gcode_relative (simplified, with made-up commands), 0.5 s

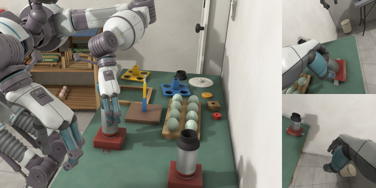R 535 -660 234, 0 0 -100, 94 -34 0, 56, tips 21 20 153, 30 96 155, 6 96 155. L 539 -280 113, 0 -1 -100, -50 87 -1, 66, tips 22 -14 153, 30 -100 155, 6 -101 155. Camera 812 -1173 660, -15 88 -45, 98 18 1

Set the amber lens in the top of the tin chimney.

T1 G91 G1 X-0.1 Y-0.1 Z0.0 A0.0 B0.0 C0.0 S55.6
T2 G91 G1 X-0.1 Y-0.2 Z28.5 A0.0 B0.0 C0.0 S68.5
T2 M100 (index) 0.0 1.2 0.0
